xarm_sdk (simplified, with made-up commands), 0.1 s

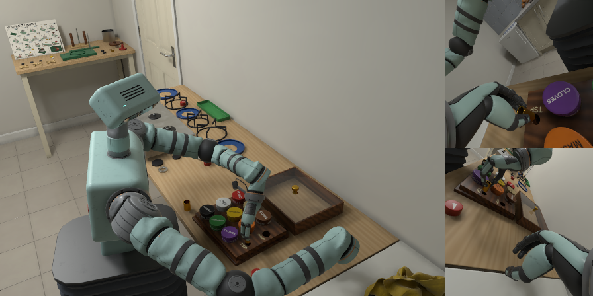R 558 -313 91, 0 0 -100, 26 97 0, 26, tips 13 20 105, 20 59 105, 5 59 105. L 396 -115 75, 1 0 -100, 50 87 1, 10, tips 13 -29 104, 20 -51 105, 6 -52 105. Base. Camera 117 -1016 969, 19 84 -51, 97 -25 -4
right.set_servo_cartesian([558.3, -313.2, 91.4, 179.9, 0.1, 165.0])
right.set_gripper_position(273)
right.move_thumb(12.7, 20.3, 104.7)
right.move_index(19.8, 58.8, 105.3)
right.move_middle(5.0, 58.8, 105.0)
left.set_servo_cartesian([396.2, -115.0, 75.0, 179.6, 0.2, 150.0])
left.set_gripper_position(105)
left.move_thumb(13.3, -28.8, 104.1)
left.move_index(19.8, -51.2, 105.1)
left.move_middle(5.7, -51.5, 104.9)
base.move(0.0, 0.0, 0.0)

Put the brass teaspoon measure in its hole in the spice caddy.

right.set_servo_cartesian([558.2, -313.2, 91.3, 179.9, 0.1, 165.0])
right.set_gripper_position(276)
right.move_thumb(12.8, 20.1, 104.7)
right.move_index(19.9, 58.6, 105.6)
right.move_middle(5.0, 59.1, 105.8)
left.set_servo_cartesian([396.7, -114.6, 72.8, 179.7, 0.3, 150.2])
left.set_gripper_position(0)
left.move_thumb(14.9, -45.5, 97.8)
left.move_index(18.3, -42.4, 102.1)
left.move_middle(5.1, -43.1, 101.2)
base.move(0.0, 0.1, 0.0)
